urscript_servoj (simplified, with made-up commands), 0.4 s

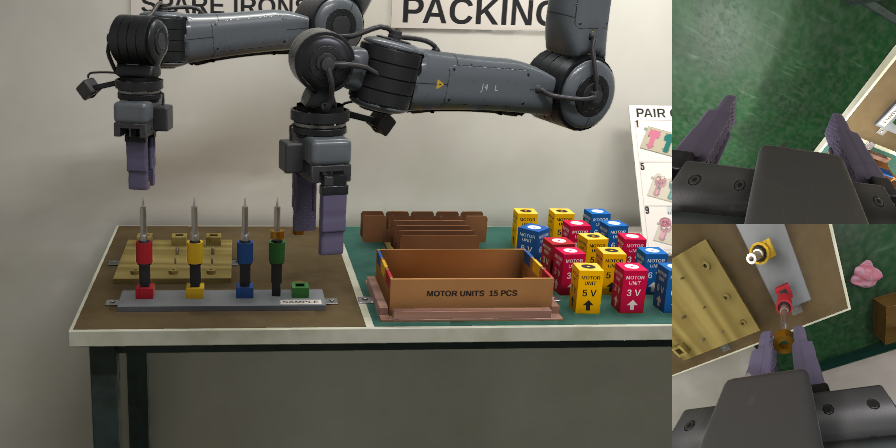R joints 26 -5 -6 65 -47 -93 -99, 544 -108 197, 0 -1 -100, 45 89 0, 20. L joints -7 -5 8 110 -18 -102 9, 383 254 205, 0 0 -100, 0 -100 0, 94. Torso joints 647. Base. Camera 736 1310 528, -32 -91 -27, -94 33 3
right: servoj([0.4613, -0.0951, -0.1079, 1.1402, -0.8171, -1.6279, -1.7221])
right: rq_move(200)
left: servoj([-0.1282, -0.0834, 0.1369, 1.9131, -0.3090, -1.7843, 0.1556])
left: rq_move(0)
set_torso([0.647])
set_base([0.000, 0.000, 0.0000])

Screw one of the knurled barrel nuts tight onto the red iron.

right: servoj([0.4749, -0.0590, -0.1750, 1.0691, -0.7836, -1.5381, -1.7111])
right: rq_move(218)
